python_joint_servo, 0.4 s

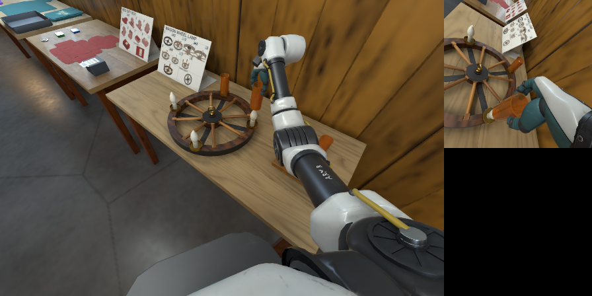R joints 55 21 64 22 -83 -12, 650 -404 1060, 0 0 -100, 100 5 0, 47, tips 15 14 124, 24 76 126, 6 76 125, -10 43 56, -22 42 50. Torso joints 407. Base. Camera 68 -31 1503, 58 -21 -78, -34 -94 0
arm.servo_j([0.952, 0.372, 1.120, 0.387, -1.455, -0.208])
arm.gripper.move(0.047)
arm.move_thumb(0.015, 0.014, 0.124)
arm.move_index(0.024, 0.076, 0.126)
arm.move_middle(0.006, 0.076, 0.125)
arm.move_ring(-0.010, 0.043, 0.056)
arm.move_little(-0.022, 0.042, 0.050)
torso.move(0.407)
base.move(0.000, 0.000, 0.000)

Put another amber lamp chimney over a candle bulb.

arm.servo_j([0.893, 0.364, 1.078, 0.392, -1.356, -0.223])
arm.gripper.move(0.032)
arm.move_thumb(0.016, 0.027, 0.123)
arm.move_index(0.023, 0.071, 0.125)
arm.move_middle(0.006, 0.071, 0.124)
arm.move_ring(-0.010, 0.044, 0.055)
arm.move_little(-0.021, 0.041, 0.051)
